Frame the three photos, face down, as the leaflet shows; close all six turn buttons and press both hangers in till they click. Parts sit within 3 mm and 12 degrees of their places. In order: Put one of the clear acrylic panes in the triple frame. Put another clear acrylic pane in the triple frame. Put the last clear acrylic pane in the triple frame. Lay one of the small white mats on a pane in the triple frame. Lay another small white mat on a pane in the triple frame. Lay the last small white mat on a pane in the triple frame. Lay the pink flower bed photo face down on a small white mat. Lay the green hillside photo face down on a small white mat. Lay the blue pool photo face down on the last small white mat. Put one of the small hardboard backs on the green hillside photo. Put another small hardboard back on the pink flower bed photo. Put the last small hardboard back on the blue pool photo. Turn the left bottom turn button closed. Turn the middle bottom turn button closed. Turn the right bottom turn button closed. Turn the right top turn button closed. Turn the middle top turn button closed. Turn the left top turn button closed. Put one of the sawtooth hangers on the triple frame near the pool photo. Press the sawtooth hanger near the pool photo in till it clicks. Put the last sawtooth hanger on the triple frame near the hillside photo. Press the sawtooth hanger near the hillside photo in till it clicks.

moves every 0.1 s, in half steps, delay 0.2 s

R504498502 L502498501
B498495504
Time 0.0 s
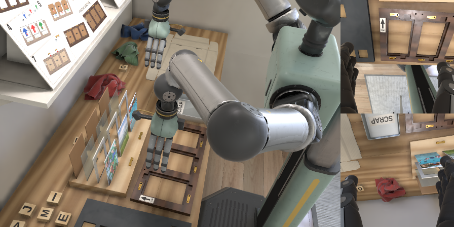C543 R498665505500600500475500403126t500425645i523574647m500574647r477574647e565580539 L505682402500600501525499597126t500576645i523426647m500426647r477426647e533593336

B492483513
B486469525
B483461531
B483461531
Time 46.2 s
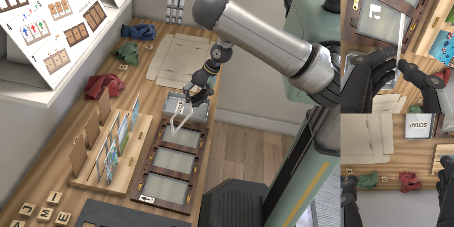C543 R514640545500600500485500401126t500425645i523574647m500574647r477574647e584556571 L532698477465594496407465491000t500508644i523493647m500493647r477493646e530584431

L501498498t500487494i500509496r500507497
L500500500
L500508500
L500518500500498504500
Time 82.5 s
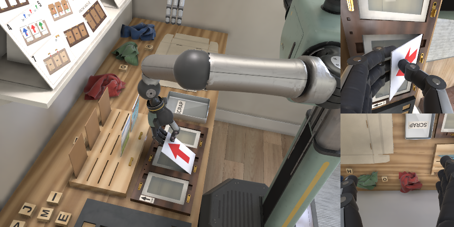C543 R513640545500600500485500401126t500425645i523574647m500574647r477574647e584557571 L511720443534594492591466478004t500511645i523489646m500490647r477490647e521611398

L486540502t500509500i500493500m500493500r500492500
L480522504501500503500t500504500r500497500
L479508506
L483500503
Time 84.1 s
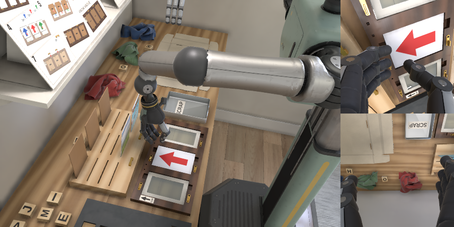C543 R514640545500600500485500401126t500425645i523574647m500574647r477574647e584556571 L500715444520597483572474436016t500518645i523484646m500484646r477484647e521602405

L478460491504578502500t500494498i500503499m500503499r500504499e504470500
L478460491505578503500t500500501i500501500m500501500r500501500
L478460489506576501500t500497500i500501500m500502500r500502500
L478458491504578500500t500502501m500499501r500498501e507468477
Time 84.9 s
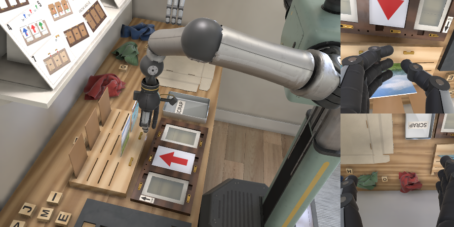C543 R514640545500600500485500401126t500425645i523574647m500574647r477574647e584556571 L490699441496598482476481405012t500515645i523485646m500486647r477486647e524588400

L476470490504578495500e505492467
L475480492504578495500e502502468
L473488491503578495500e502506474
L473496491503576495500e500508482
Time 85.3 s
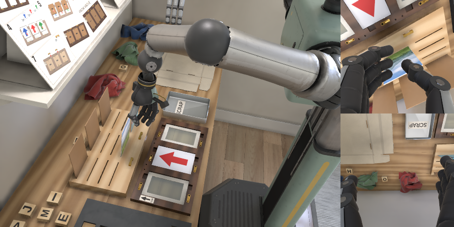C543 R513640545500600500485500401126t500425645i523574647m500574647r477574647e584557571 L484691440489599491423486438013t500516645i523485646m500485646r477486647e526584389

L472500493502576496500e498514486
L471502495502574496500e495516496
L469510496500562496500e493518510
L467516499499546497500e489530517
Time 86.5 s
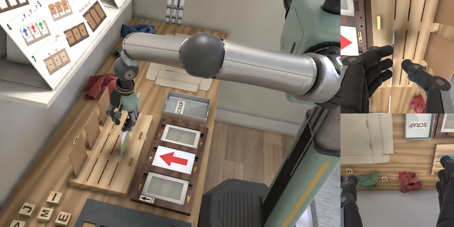C543 R514640545500600500485500401126t500425645i523574647m500574647r477574647e584557571 L469695439491600501402491519013t500516645i523485646m500485646r477486647e524591389

L510526498
L505528498
L503520499
L503512499
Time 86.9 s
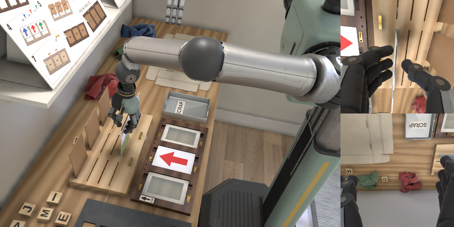C543 R513640545500600500485500401126t500425645i523574647m500574647r477574647e584557571 L471699439492600503402492519013t500516645i523485646m500485646r477486647e523594389

hold
hold
hold
hold
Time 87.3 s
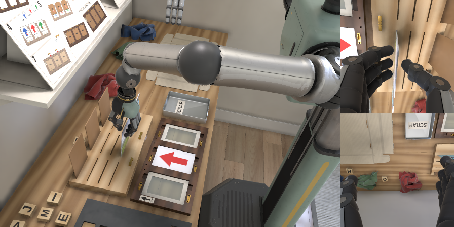C543 R513640545500600500485500401126t500425645i523574647m500574647r477574647e584557571 L471702439492600503402491519013t500516645i523485646m500485646r477486647e523595389

Lt500499500i500501500m500501500r500502500
Lt500495500i500504500m500505500r500505500
hold
Li500504500m500505500r500505500
Lt500495500i500504500m500505500r500505500
Lt500495500i500504500m500505500r500505500
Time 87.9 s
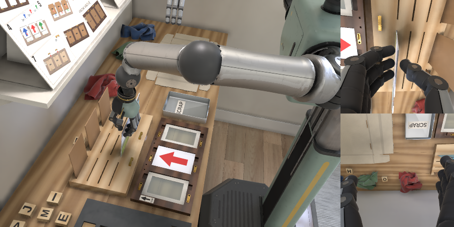C543 R513640545500600500485500401126t500425645i523574647m500574647r477574647e584557571 L471702439492600503402491519005t500512645i523488646m500490647r477490647e523595389

Li500504500m500505500r500505500
Lt500501500i500504500m500501500r500501500
Lt500499499i500502500m500501499r500502499
Lt500493497i500501499m500503498r500504498
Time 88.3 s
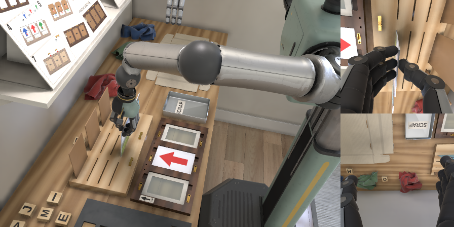C543 R513640545500600500485500401126t500425645i523574647m500574647r477574647e584557571 L471702439492600503402491519000t500511646i523493647m500493647r477493647e523595389

Lt500487494i500503498m500506497r500506497
Lt500483492i500505497m500508497r500508496
Lt500485493
L503492499i500506498
L503482499r500509497
L510466498500494500500
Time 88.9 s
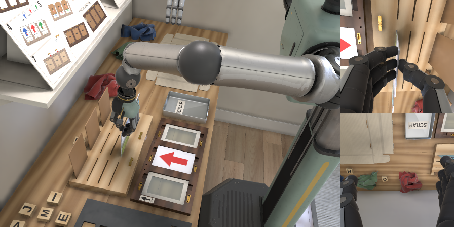C543 R513640545500600500485500401126t500425645i523574647m500574647r477574647e584557571 L471701439492600503402492520000t500508645i523493646m500493647r477494647e523595389

L521454497499486497500
L545452504500468496500
L567456517500446496500
L584472537498424499500
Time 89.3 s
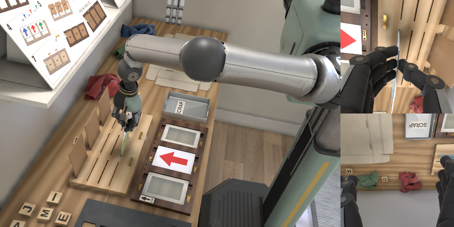C543 R513640545500600500485500401126t500425645i523574647m500574647r477574647e584557571 L476693440493600502400493507000t500508645i523493646m500494647r477494647e524590386

L595486556499410502500e495506520
L597498565498406504500e490510542
L594500568497404505500e489514559
L588500566496404505500e494498575
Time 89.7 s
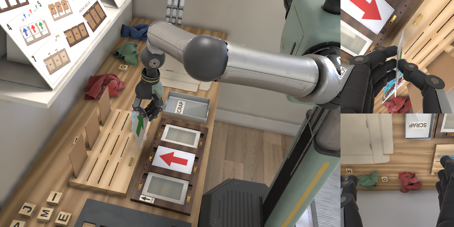C543 R513640545500600500485500401126t500425645i523574647m500574647r477574647e584557571 L495689450493600497415492448000t500508645i523493646m500494647r477494647e524591388

L580500559496404503500e503474584
L569500550497402501500e512458584
L560498541497400501500e513468569
L556498536497400501500e511484559
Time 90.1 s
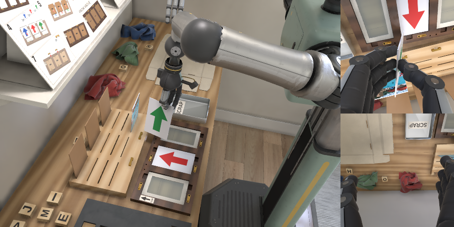C543 R513640545500600500485500401126t500425645i523574647m500574647r477574647e584556571 L512690463496599489470489405000t500508645i523493646m500494647r477494647e524586405

L553500537496400500500e505502545
L547504536495404497500e504512542
L543508535492406494500e503516539
L527518531486418488500e502532550
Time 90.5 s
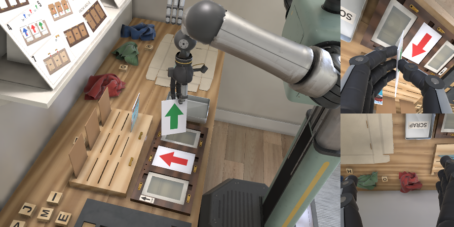C543 R513640545500600500485500401126t500425645i523574647m500574647r477574647e584557571 L523690472506599486542485410000t500508645i523493646m500494647r477494647e526585416

L510532529478432480500e509542573
L498536521479454479500e513540573
L491526513486472482500
L496514505492486489500i500507497r500508496
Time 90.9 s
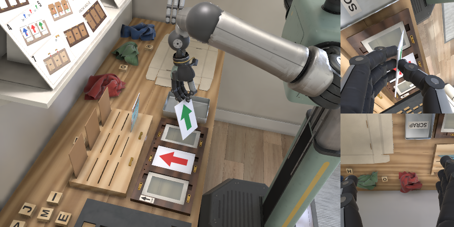C543 R513640545500600500485500401126t500425645i523574647m500574647r477574647e584557571 L527696478526594480576467444000t500508645i523493646m500494647r477494647e528592429

L501504498
hold
hold
L502506496504500502500
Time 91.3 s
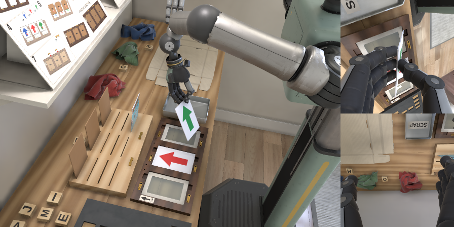C543 R513640545500600500485500401126t500425645i523574647m500574647r477574647e584557571 L526698479532592478578461450000t500508645i523493646m500494647r477494647e529595433

L504516497506502501500
L506524496506504501500
L506526496504502502500
L504520493502494501500
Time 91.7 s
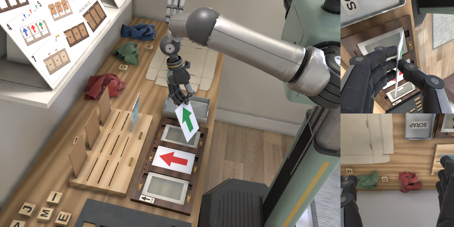C543 R513640545500600500485500401126t500425645i523574647m500574647r477574647e584557571 L526701479531593481577463448000t500508645i523493646m500494647r477494647e527597431

L501514489500486500500
L499508484501478498500
L499502479501470498500
L498502477499468497500
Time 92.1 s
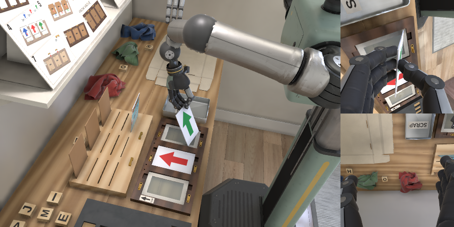C543 R514640545500600500485500401126t500425645i523574647m500574647r477574647e584557571 L526705478533593484582463455000t500508645i523493646m500494647r477494647e525601427

L498502481499470497500
L498502486499478497500
L500504491499488497500
hold
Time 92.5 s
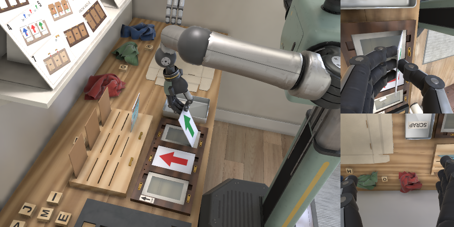C543 R513640545500600500485500401126t500425645i523574647m500574647r477574647e584557571 L525706474538592491588461474000t500508645i523493646m500494647r477494647e523604418

hold
hold
hold
L501502498t500493497i500504498m500504498r500504498
L498508499499498502500t500499500i500501500m500501500r500501500
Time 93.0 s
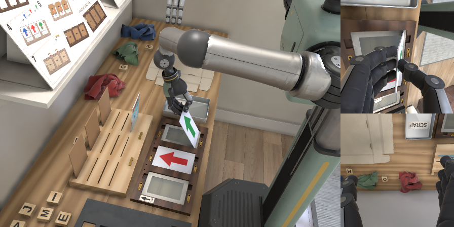C543 R513640545500600500485500401126t500425645i523574647m500574647r477574647e584557571 L525706474538592492589461476000t500508645i523493646m500494647r477494647e523604418

L494518499498496504500t500501500i500499500m500499500r500499500
L487528500499496506500e504512515
L480540504501498507500t500501500i500499500m500499500r500499500
L475548506503500508500t500501500i500499500m500499500
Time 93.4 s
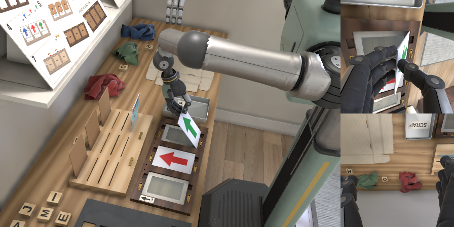C543 R513640545500600500485500401126t500425645i523574647m500574647r477574647e584557571 L524709474537593491590462478000t500509645i523492647m500492647r477493647e523606419

L475554506503500508500t500505499i500495499m500495499r500495499e505548516
L479556503502500510500t500510500i500490500m500490499r500490499e505552512
L486556502502500510500t500515499i500486499m500486498r500485498
L488548501503500508500t500514500i500489500m500489500r500488499
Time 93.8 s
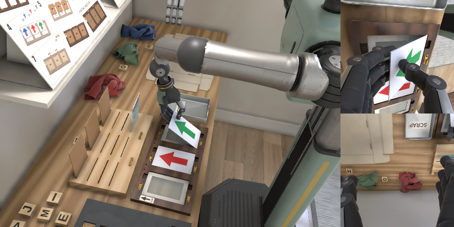C543 R513640545500600500485500401126t500425645i523574647m500574647r477574647e584557571 L517722476531595493592468478008t500513644i523487646m500488646r477488647e524615423

L487536500t500507500i500495500m500494500r500494500e507536512
L486524502m500498501e508534515
L483512503
L482504505t500499500
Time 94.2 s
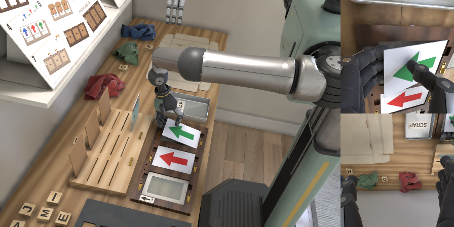C543 R513640545500600500485500401126t500425645i523574647m500574647r477574647e584556571 L514730476528596494593471477029t500525645i523478646m500478646r477478646e525622425

L486498502
L491498500m500501500
hold
hold
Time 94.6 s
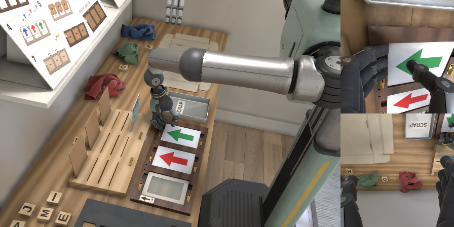C543 R513640545500600500485500401126t500425645i523574647m500574647r477574647e584557571 L511731477528596494593471477029t500524645i523478646m500477647r477478646e526623428

hold
L502482496500510500500t500497500i500503500m500503500r500503500
L502462496502522501500t500496500i500504500m500505500r500504500
L498440495501540503500t500496500i500504500r500504500
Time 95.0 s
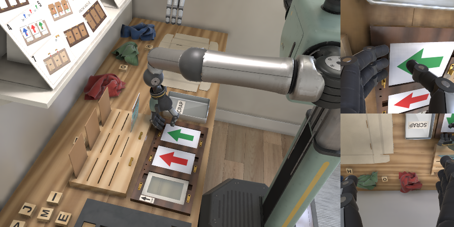C543 R513640545500600500485500401126t500425645i523574647m500574647r477574647e584557571 L510730477528596493592471475027t500523645i523478646m500479647r477478646e526622428

L493430492501556503500t500496500i500504500m500505500r500504500
L487434494503568504500t500496500i500504500r500504500
L481446493503574504500t500499500i500500501m500501500r500500501e512438530
L479454492503576504500t500495498i500502499m500503499r500502499e514442527
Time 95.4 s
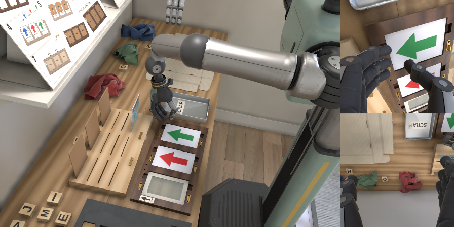C543 R514640545500600500485500401126t500425645i523574647m500574647r477574647e584557571 L508717477521597485577474441017t500519645i523483646m500484647r477483646e526610431

L478458491504576502500t500498500i500502500m500501500r500502500
L478460491504578502500t500497499m500502499r500502499e507460504
L476460490505578503500t500493498i500504499m500504499r500504499e503466495
L476460490506576501500t500500501i500501500m500500501r500501500e499468484
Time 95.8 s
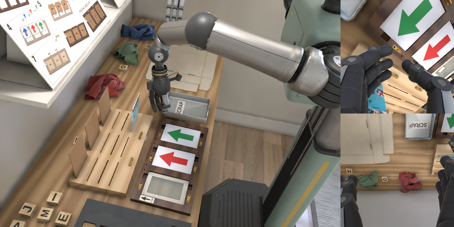C543 R513640545500600500485500401126t500425645i523574647m500574647r477574647e584557571 L503707475508597479532478408013t500516644i523485646m500486646r477485646e528598433

L478458491504578500500t500498500i500502500m500501500r500501500e500466482
L478460491504576500500t500503502i500499501m500498501r500499501e501466480
L478460491505576498500e498470472
L476462490505578498500e501464471
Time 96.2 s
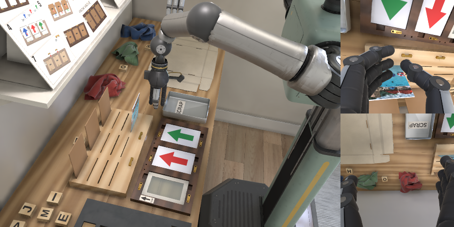C543 R513640545500600500485500401126t500425645i523574647m500574647r477574647e584556571 L498700474497598481484481403010t500514644i523487646m500487646r477486646e528592430

L476464490504576495500i500499500e504462473
L474470489504578495500e499478470
L475480492504578495500e495490469
L475490492502576496500e492504471
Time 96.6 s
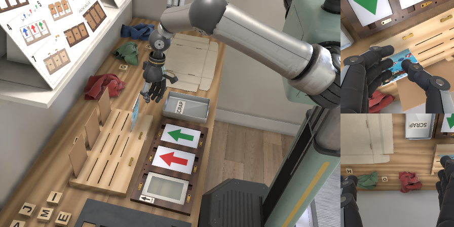C543 R514640545500600500485500401126t500425645i523574647m500574647r477574647e584557571 L491691473489599490427485433012t500516645i523486647m500486647r477485647e528582421

L471496490502578496500e491510473
L473500491503578495500e489518477
L470502492503572495500e492516485
L466508497502562496500e492524498
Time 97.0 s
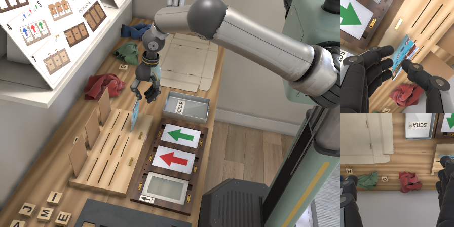C543 R513640545500600500485500401126t500425645i523574647m500574647r477574647e584557571 L486690471489599497404488476012t500516645i523485647m500486647r477485647e527583416

L465514498499546497500e493530510
L472518502499526497500e494534513
L479514501500512500500e496528513
L491508500
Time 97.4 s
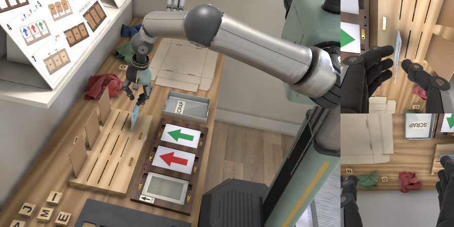C543 R513640545500600500485500401126t500425645i523574647m500574647r477574647e584556571 L477693472492600502402492518012t500516645i523485647m500486647r477485647e525589416

hold
hold
hold
L506508496
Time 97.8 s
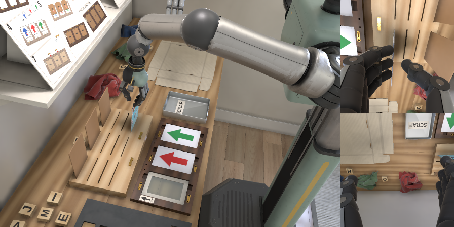C543 R513640545500600500485500401126t500425645i523574647m500574647r477574647e584557571 L476695472492600502402491519012t500516645i523485647m500486647r477485647e525590416

L509518495
L509526495503500499500
L506528496
L504520497
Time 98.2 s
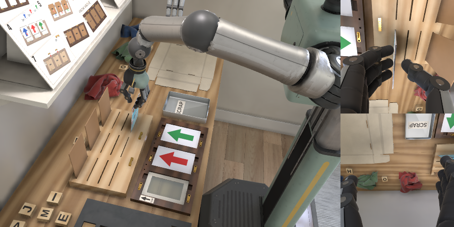C543 R513640545500600500485500401126t500425645i523574647m500574647r477574647e584557571 L477698472492600502402491519012t500516645i523485647m500486647r477485647e524592416

L501512498
Le496518503
hold
L502498496
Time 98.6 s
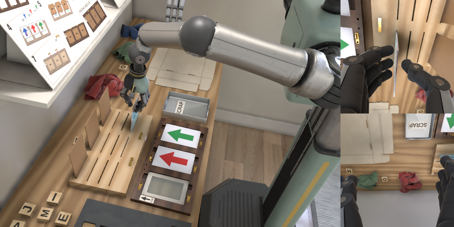C543 R513640545500600500485500401126t500425645i523574647m500574647r477574647e584557571 L477702472492600503402491519012t500516645i523485647m500486647r477485647e523595415

hold
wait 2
Lt500496500i500504500m500504500r500503500
Lt500495500i500505500m500505500r500505500
Lt500495500i500505500m500505500
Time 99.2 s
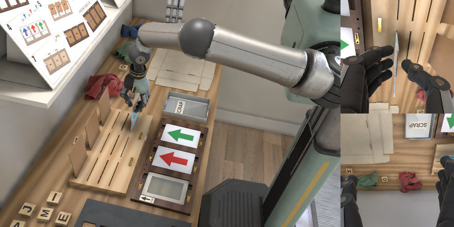C543 R513640545500600500485500401126t500425645i523574647m500574647r477574647e584556571 L477702472492600503402491519012t500516645i523486647m500486647r477486647e523595415

Lt500495500i500505500m500505500r500505500
Lt500495500i500505500m500505500r500505500
Lt500495500i500505500m500505500r500505500
L502494496t500499500i500501500m500501500r500501500
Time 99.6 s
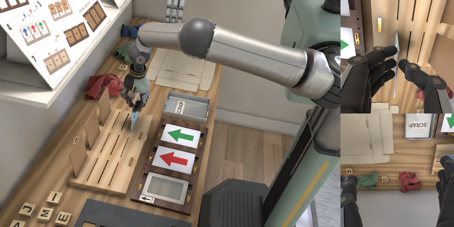C543 R513640545500600500485500401126t500425645i523574647m500574647r477574647e584556571 L477702472492600503402491519001t500510645i523492647m500492647r477491647e523595415

L504488497t500494496i500503498m500503498r500502498
L506476496500498500500t500488494i500505497m500506497r500504497
L514460494498492499500t500485492i500507496m500508496r500507496
L530450484499478497500r500506497
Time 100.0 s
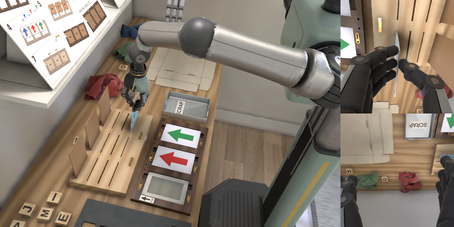C543 R513640545500600500485500401126t500425645i523574647m500574647r477574647e584556571 L477699471492600503402492519000t500509645i523493646m500493647r477493646e523594414

L548452466500456496500i500507497r500507497
L558464437500434496500
L562480410500416500500e500492409
L561492394498404504500e504498402
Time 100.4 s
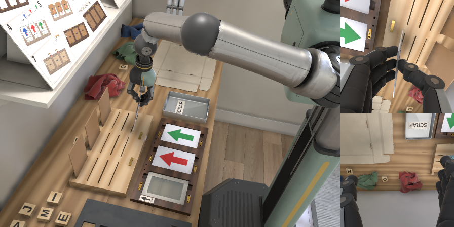C543 R514640545500600500485500401126t500425645i523574647m500574647r477574647e584556571 L486690464494600500401494488000t500508644i523493646m500493646r477493646e524588404

L559498389497400505500e508506402
L554500395496400505500e514494422
L549500404495400502500e517488439
L543498416495402502500e517482457
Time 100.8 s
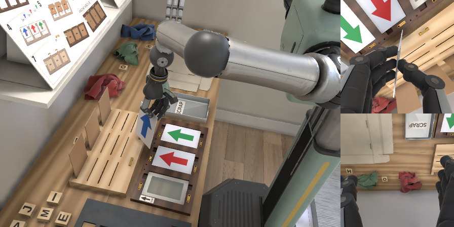C543 R513640544500600500485500401126t500425645i523574647m500574647r477574647e584557571 L498690441493600494434490425000t500508644i523493646m500493646r477493646e526587383

L539500425496400500500e515488461
L534500434496398500500e512500461
L533500438496400500500e514498462
L529502441494402499500e514496467
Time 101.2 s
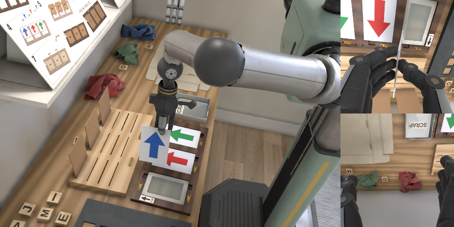C543 R513640545500600500485500401126t500425645i523574647m500574647r477574647e584557571 L507690425499599487502487401000t500508644i523493646m500493646r477493646e529585372

L524504447491406496500e509508473
L516516463486414488500e493520501
L503530484478426480500e474516554
L493534501477448478500e466518579
